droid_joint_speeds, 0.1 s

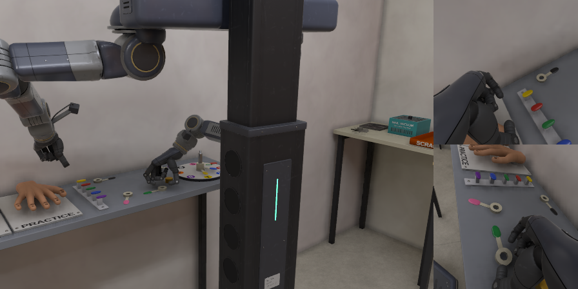R joints 9 6 -33 91 38 -74 -31, 357 36 734, -27 17 -95, 53 84 0, 25, tips 16 19 106, 16 75 107, 6 43 74, -10 40 66, -21 39 60. L joints 87 85 -119 101 -91 21 -163, 442 322 836, 0 -34 -94, -100 0 0, 25, tips 16 -19 106, 16 -75 108, 6 -43 74, -10 -40 66, -21 -40 59. Torso joints 557. Base. Camera -789 551 1213, 81 -52 -26, -54 -84 1

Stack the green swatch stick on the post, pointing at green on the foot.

[0.00, 0.00, 0.00, 0.00, 0.00, 0.00, 0.00, 0.73, 0.000, 0.000, 0.000, 0.000, 0.000, 0.000, 0.000, 0.000, 0.000, 0.000, 0.000, 0.000, 0.000, 0.000, 0.000, 0.00, 0.00, 0.00, 0.00, 0.00, 0.00, 0.00, 0.74, 0.000, 0.000, 0.000, 0.000, 0.000, 0.000, 0.000, 0.000, 0.000, 0.000, 0.000, 0.000, 0.000, 0.000, 0.000, 0.000, 0.000, 0.000, 0.00]
